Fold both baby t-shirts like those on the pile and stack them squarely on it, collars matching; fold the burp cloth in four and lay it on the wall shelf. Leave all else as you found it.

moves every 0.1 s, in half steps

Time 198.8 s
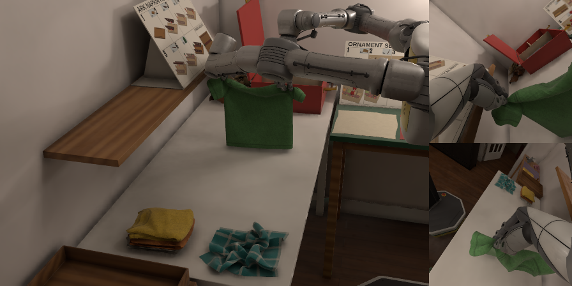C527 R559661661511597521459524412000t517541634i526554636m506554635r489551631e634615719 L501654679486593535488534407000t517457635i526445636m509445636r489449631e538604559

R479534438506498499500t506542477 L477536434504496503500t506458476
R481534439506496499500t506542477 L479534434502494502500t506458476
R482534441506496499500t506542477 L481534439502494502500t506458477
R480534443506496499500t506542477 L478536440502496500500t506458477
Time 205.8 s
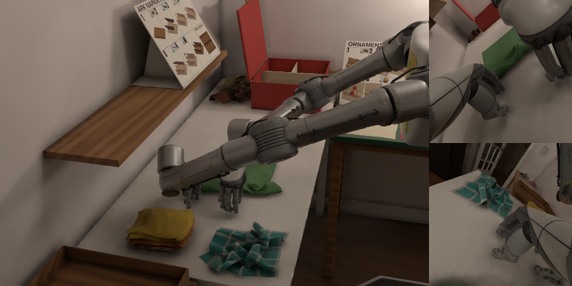C527 R508722568499600497464497407035t514525634i525576635m506576635r489577632e581664650 L472721576500600500474500403035t514475634i525424635m507424635r489423632e531639513

R502498500
L506498501
hold
hold
hold
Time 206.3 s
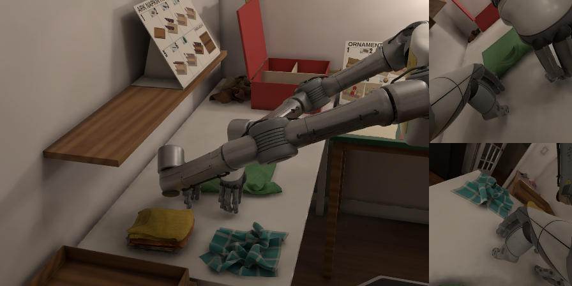C527 R507722568499600497464497407035t514525634i525576635m506576635r489577632e581664650 L472721576500600500474500403035t514475634i525424635m507424635r489423632e531639513

R507484509500502502500 L508486503498500502500t499504500i500496500m500496500r500496500
R512466516500506502500 L511476506496500501500t499507500i500492500m500493500r500493500
R520446529500514500500 L515462510493498503500t498510500i500490500m500490500r500490500
R527438540500520500500 L520458513492496503500t498510500i500489500m500489500r500489500
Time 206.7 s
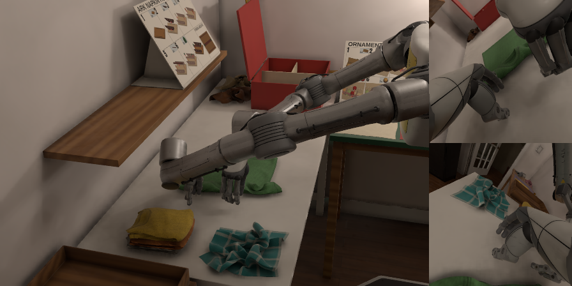C527 R510714572498600497457497410035t514525634i525576635m506576635r489577632e583663656 L474717577499600497475497403053t513483634i525415635m507415635r489414632e530634510

R533442553500524500500 L525454520492496501500t498511500i500489500m500489500r500489500
R538452562498528498500 L531460527490498501500t498510500i500491500m499491500r500490500
R541462569498534498500 L534464531490500499500t499506500
R540466570500536500500 L535468535492500499500m500497500
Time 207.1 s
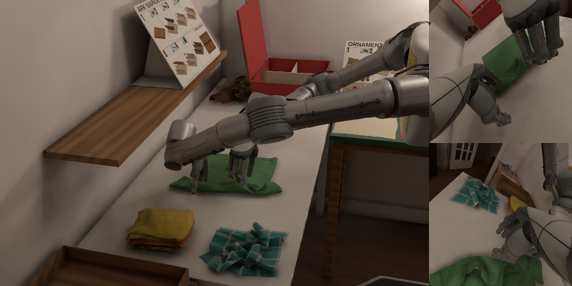C527 R517704585497600497439496421035t514525634i525576635m506576635r489577632e591665669 L480709582499599490476490403074t511494634i525404635m506404635r489403632e528623509

R541472569500536500500 L535472537492498499500
R539476566500536498500 L535474537492498497500
R537482566500536498500 L533478537494498497500
R533486565502536498500 L533484535494498497500
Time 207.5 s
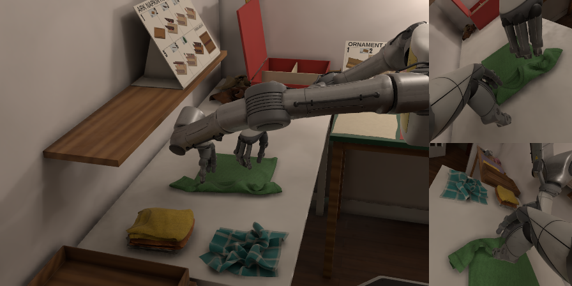C527 R524700599497600497421496439035t514525634i525576635m506576635r489577632e602669679 L486705590500599485477485404075t511494634i525404635m507404635r489403632e527617513

R531492565502536498500 L532488533494500499500
R529496563500536498500 L532492533492500499500
R527498563500538500500 L530496531492500499500
R528500561502538500500 L532502531494500499500
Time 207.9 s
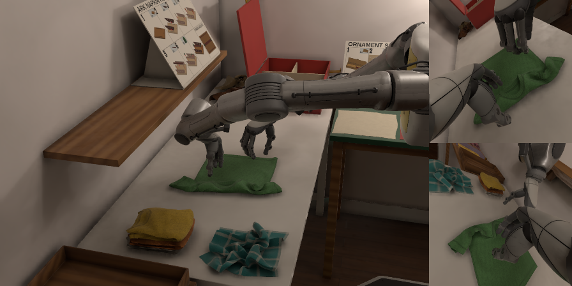C527 R530699612496600498407496462035t514525634i525576635m506576635r489577632e612673685 L492704597501598480477480405075t511494634i525404635m507404635r489403632e527613519

R526500558502536498500 L530506529494500499500
R524502556502536498500 L528506528492498499500
R522504558502536500500 L529508526492498499500
R522504558502536500500 L527512524494500499500
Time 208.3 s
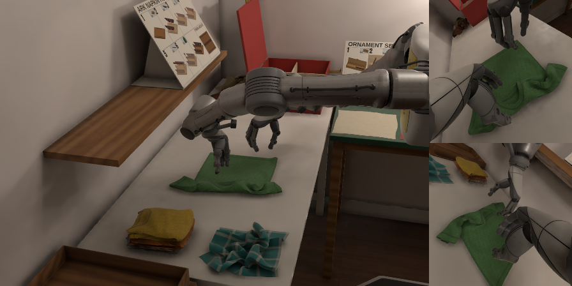C527 R534699624496600499401496487035t514525634i525576635m506576635r489577632e620677687 L498706602502597474478476406075t511494634i525404635m507404635r489403632e527612526

R522504558500536498500 L521516519496500499500
R522506558500538498500e529508508 L514518514498500500500
R521512562502538498500 L511532510
R521516562502536500500 L505542505
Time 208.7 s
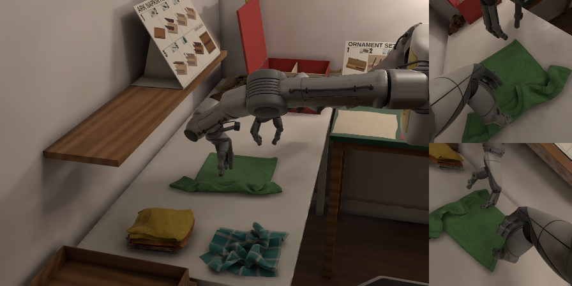C527 R539701637496600500401497514035t514525634i525576635m506576635r489577632e628679689 L500711605503596473478474406075t511494634i525404635m507404635r489403632e528615530

R519518553502528500500 L504548501
R515516538502520500500 L502540500
R509510522502512498500 L502524498
hold
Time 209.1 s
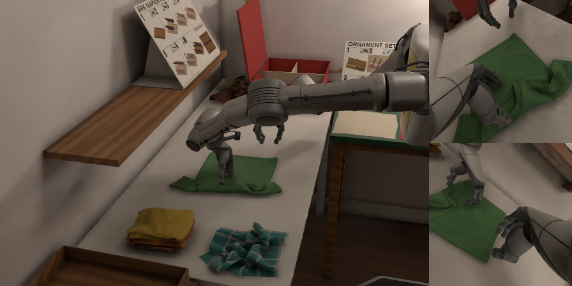C527 R541704644497600501404497526035t514525634i525576635m506576635r489577632e634681690 L500718606503596473478474406075t511494634i525404635m507404635r489403632e529622532

hold
hold
L502498498
R500500498
R499500496 L500498498
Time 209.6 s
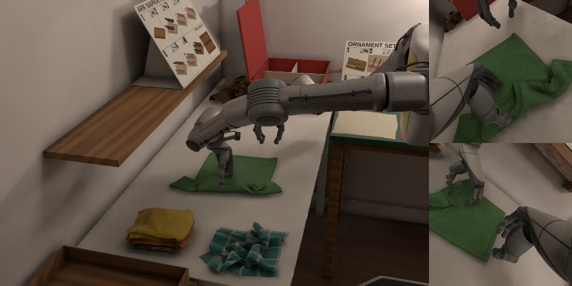C527 R541704644497600501404497526035t514525634i525576635m506576635r489577632e633681690 L500719606502596473478474406075t511494634i525404635m507404635r489403632e529622532

hold
L501498496
hold
hold
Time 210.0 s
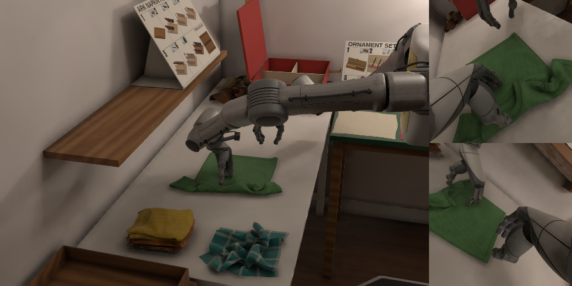C527 R541704644497600501404497526035t514525634i525576635m506576635r489577632e633681689 L500719605502596473478474406075t511494634i525404635m507404635r489403632e529622532

L499498492
L496498483
L494498473
L493498467
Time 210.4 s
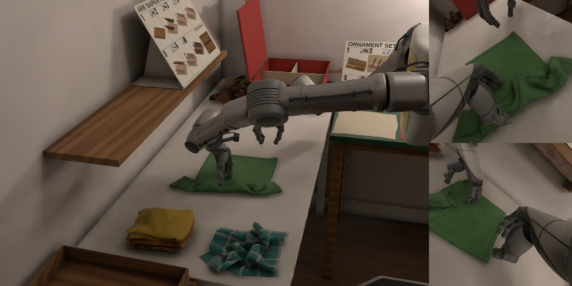C527 R541704644497600501404497526035t514525634i525576635m506576635r489577632e633681689 L499719603502596473478474406075t511494634i525404635m507404635r489403632e529622530

L491498462
L491498462
L489498464
L489498464
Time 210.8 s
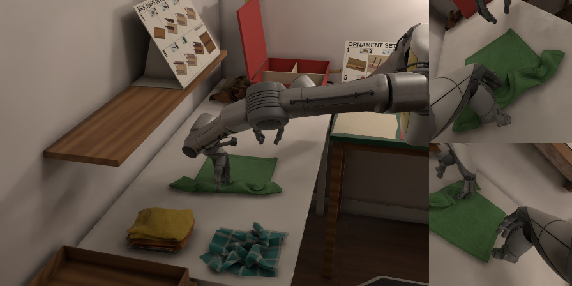C527 R541704644497600501404497526035t514525634i525576635m506576635r489577632e633681690 L497719596502596473478474406075t511494634i525404635m507403635r489403632e528621524

L489498464
L489498464
L489498464
L489496462
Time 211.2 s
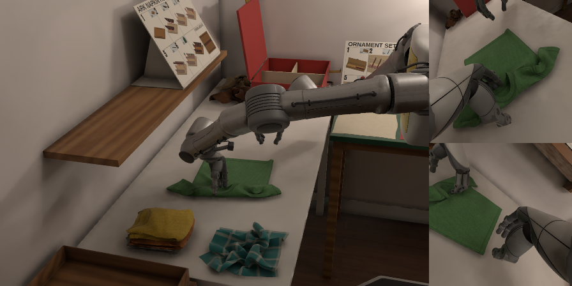C527 R541704644497600501404497526035t514525634i525576635m506576635r489577632e633681690 L494719588502596473478475406075t511494634i525404635m507403635r489403632e527621519

L491496464
L491496464
L489496464
L489496464
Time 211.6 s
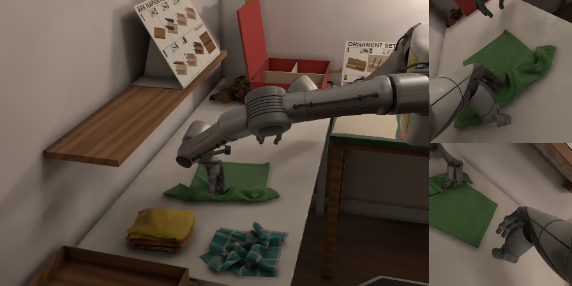C527 R541704644497600501404497526035t514525634i525576635m506576635r489577632e633681690 L492718581502596473478475406075t511494634i525404635m507403635r489403632e527620513

L489494464
L491492464
L491488464
L493488467
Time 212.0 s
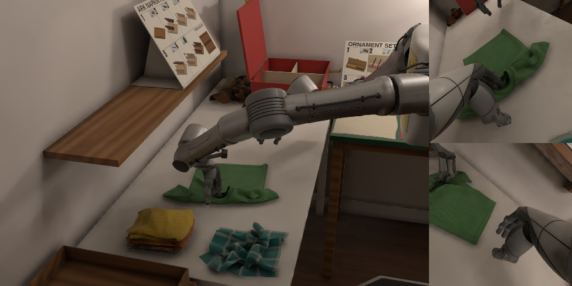C527 R541704644497600501404497526035t514525634i525576635m506576635r489577632e633681690 L489717574502596473478474406075t511494634i525404635m507403635r489403632e527619508

L494490473
L495492481
L497496490
hold
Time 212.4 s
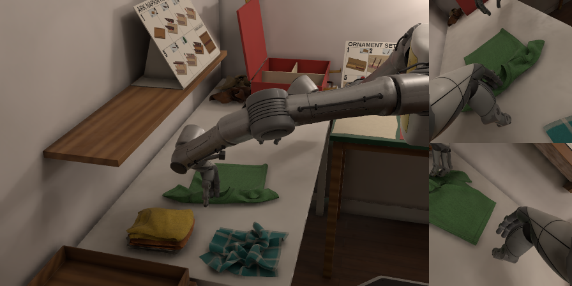C527 R541704644497600501404497526035t514525634i525576635m506576635r489577632e633681690 L488716569502596473478475406075t511494634i525404635m507403635r489403632e528618505

L502498498
hold
hold
R492498497t500499500i500501500m500502500r500502500 L502496500
R480498495500498500500t499495500i500505500m500505500r500505500 L502494500
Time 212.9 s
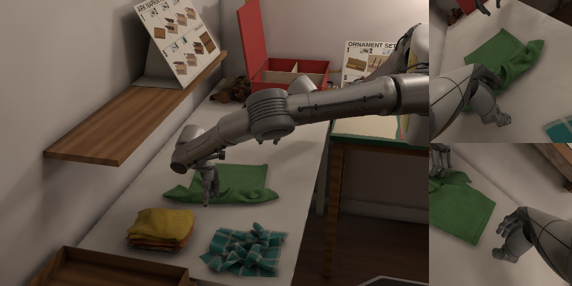C527 R540704644497600501404497526035t514525634i525576635m506576635r489577632e633681689 L488716569502596473478474406075t511494634i525404635m507403635r489403632e528618505

R465500491500496500500t499492500i500508500m500508500r500508500 L502492500
R455502489500496502500t498490500i500510500m500510500r500510500 L504490501
R451504487500496502500t498489500i500510500m500511500r500511500 L504490501
R453506487500496502500i500508500m500508500 L506492503
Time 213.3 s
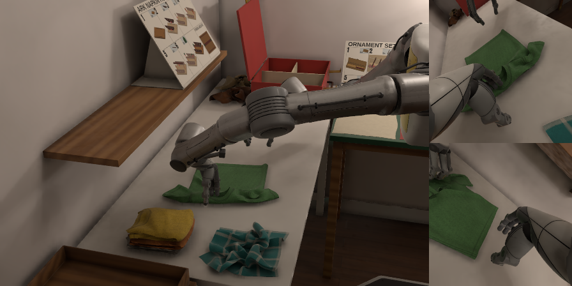C527 R530705641497600501403497523061t512512634i525589635m506590635r489590632e626681687 L488714570502596473478474406075t511494634i525404635m507403635r489403632e528617505

R454506485500496500500e460490486 L506494503
R454506485 L507494505
R454508485500498502500 L507496505
R454508483500498502500 L507498505
